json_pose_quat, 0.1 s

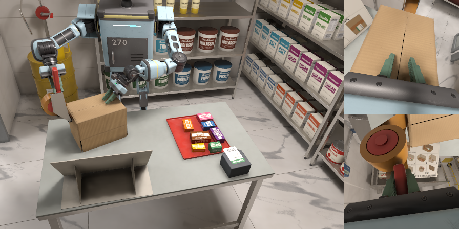R 641 -323 367, 61 25 -75, -45 89 -6, 22. L 531 -116 229, 36 -68 -64, -89 -46 -1, 34. Base. Camera 1806 58 1124, -78 12 -61, 11 99 6
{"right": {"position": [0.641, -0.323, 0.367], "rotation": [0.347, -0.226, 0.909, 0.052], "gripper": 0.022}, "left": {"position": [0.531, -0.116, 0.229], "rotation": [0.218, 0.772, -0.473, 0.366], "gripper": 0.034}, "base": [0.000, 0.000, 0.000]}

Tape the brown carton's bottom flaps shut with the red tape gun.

{"right": {"position": [0.636, -0.312, 0.367], "rotation": [0.345, -0.224, 0.909, 0.060], "gripper": 0.000}, "left": {"position": [0.531, -0.114, 0.222], "rotation": [0.214, 0.774, -0.474, 0.361], "gripper": 0.032}}
